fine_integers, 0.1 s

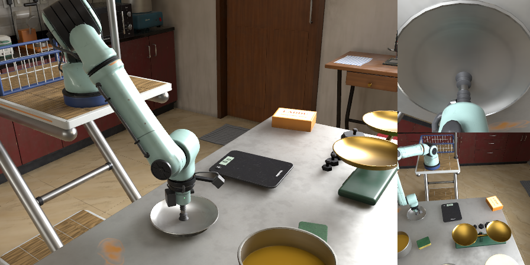R 771 -207 781, 0 0 -100, 81 -59 0, 0. Camera 1348 -865 1390, -57 72 -39, 79 61 -3
77051,-20676,78144,-27959,-14304,-12,0

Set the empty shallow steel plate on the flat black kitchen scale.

77032,-20663,78517,-27961,-14299,-17,0
